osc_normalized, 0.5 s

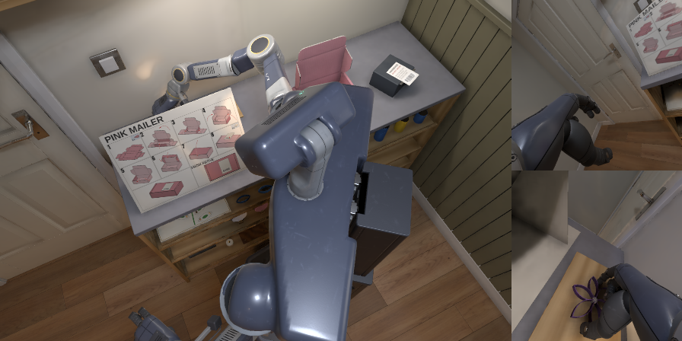R 577 -373 865, -5 7 -100, 85 53 0, 51, tips 15 2 124, 16 92 125, 6 44 74, -10 40 66, -21 39 60. L 340 291 986, 42 -14 -90, -85 29 -44, 65, tips 15 -7 124, 24 -87 125, 6 -86 125, -10 -40 66, -22 -39 60. Base. Camera 27 303 1961, 15 -45 -88, -97 -24 -4

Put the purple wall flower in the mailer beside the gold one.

[0.000, 0.000, 0.000, 0.000, 0.000, 0.000, 0.65, 0.003, 0.071, 0.002, 0.001, -0.081, 0.001, 0.000, 0.000, 0.000, 0.000, 0.000, 0.000, 0.000, 0.000, 0.000, 0.000, 0.000, 0.000, 0.000, 0.000, 0.000, -0.35, 0.000, 0.000, 0.000, 0.000, 0.000, 0.000, 0.000, 0.000, 0.000, 0.000, 0.000, 0.000, 0.000, 0.000, 0.000, 0.000, 0.000, 0.000]
